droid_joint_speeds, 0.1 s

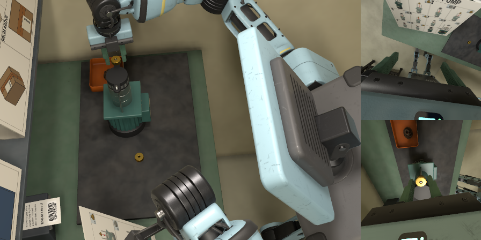R joints -17 116 57 80 -73 100 -79, 504 -506 265, 0 0 -100, -100 -1 0, 34. L joints 161 23 -86 78 127 -116 65, 442 121 460, 0 0 -100, 0 -100 0, 110. Torso joints 374. Base. Camera 488 421 1337, -9 -54 -84, -98 22 -4

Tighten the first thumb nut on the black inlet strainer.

[0.01, 0.00, 0.00, 0.02, 0.01, 0.00, -0.02, 0.86, 0.00, 0.00, 0.00, 0.00, 0.00, 0.00, 0.00, 0.00, 0.000, 0.000, 0.000, 0.00]
